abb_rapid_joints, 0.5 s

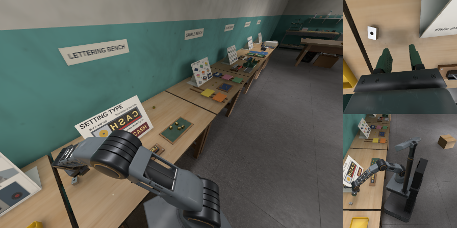R joints -51 45 81 -15 40 31, 454 437 108, 28 9 -95, 49 -87 6, 42. Torso joints 516. Base. Camera 16 132 731, 68 -31 -66, -42 -91 0
MoveAbsJ [-50.9,45.0,80.9,-14.6,40.4,31.2], vmax, fine, tool0;
g_MoveTo 42.4;
Set_torso [515.8];
Set_base [0.0,0.0,0.0];

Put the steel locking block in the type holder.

MoveAbsJ [-58.3,53.5,70.2,-33.2,41.8,69.2], vmax, fine, tool0;
Set_base [0.1,0.0,0.0];
